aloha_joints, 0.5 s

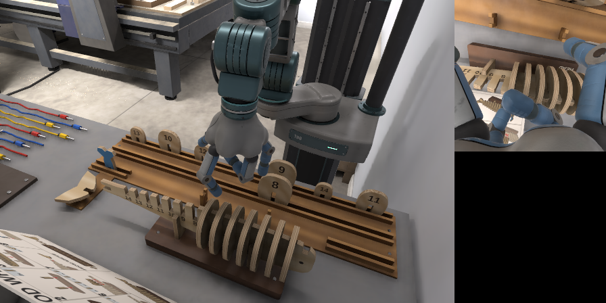R joints 44 -54 16 92 0 71 -51, 571 -46 166, 2 0 -100, 48 88 1, 84, tips 0 -126 136, 73 0 158, 0 -23 98, -38 0 158. Torso joints 584. Base. Camera 950 130 578, -69 -35 -63, -47 88 3
[0.770, -0.950, 0.284, 1.600, 0.007, 1.235, -0.896, 0.52, 0.000, -0.126, 0.136, 0.073, 0.000, 0.158, 0.000, -0.023, 0.098, -0.038, 0.000, 0.158, 0.584, 0.000, 0.000, 0.000]

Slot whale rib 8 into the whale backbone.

[0.838, -1.152, 0.063, 1.955, 0.008, 1.116, -0.107, 0.52, 0.000, -0.126, 0.136, 0.072, 0.000, 0.158, 0.000, -0.024, 0.099, -0.038, 0.000, 0.158, 0.583, 0.000, 0.000, 0.000]
